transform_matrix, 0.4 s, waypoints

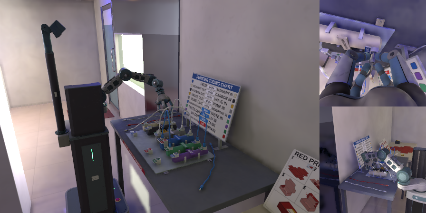R -143 -592 111, -63 -4 -78, -40 -84 37, 25, tips 0 -22 158, 21 0 158, 0 22 157, -22 0 157. Base. Camera -1654 121 728, 87 -37 -32, -40 -92 -2
matrix: 0.666 -0.402 -0.628 -0.143 -0.542 -0.840 -0.037 -0.592 -0.512 0.365 -0.777 0.111; gripper: 0.025; thumb: 0.000 -0.022 0.158; index: 0.021 0.000 0.158; middle: 0.000 0.022 0.157; ring: -0.022 0.000 0.157
base: 0.000 0.000 0.000

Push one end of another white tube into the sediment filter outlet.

matrix: 0.685 -0.421 -0.595 -0.153 -0.586 -0.803 -0.106 -0.595 -0.433 0.421 -0.797 0.114; index: 0.022 0.000 0.158
